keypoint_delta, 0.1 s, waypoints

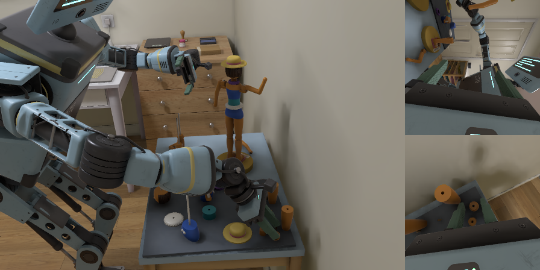R 159 699 722, 59 79 -14, -24 0 -97, 36. L -101 498 1342, -15 6 -99, -22 -97 -3, 110. Base. Camera 741, -2 49 87, 100 5 0

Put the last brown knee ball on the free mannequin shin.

R501513499501500505498500496 L500500500 B500500500
